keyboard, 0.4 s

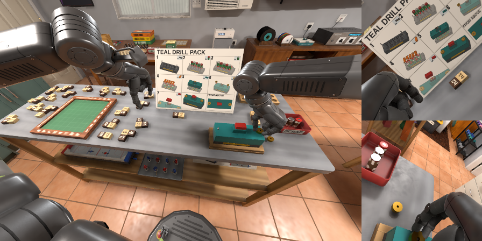R 286 363 283, 0 100 -1, 93 0 -37, 14, tips 16 31 124, 24 60 125, 7 60 125, -10 43 56, -22 42 51. L -135 248 346, 0 100 0, -31 0 -95, 39, tips 15 -9 124, 15 -84 125, 7 -43 74, -10 -40 66, -22 -39 60. Base. Head 18 40. Camera 419, -3 73 69, 100 4 0

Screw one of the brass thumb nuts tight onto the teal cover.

R> a1 r1 s2 e8 x14 index 1 1 0
